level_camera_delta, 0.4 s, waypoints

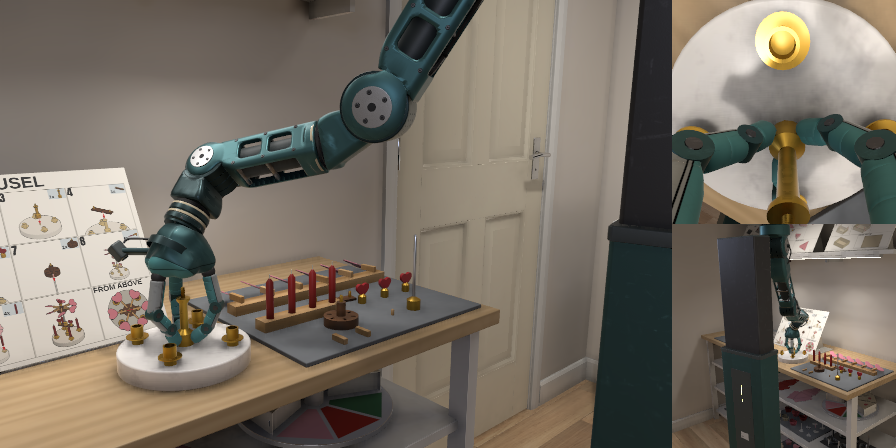R -220 314 812, 0 100 -1, 56 0 83, 18, tips 0 -15 152, 16 9 152, -15 9 151. Base. Camera 1162, 0 18 98, 100 0 0

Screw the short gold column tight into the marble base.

R500500502500566500485t500520488i474485483m523486484
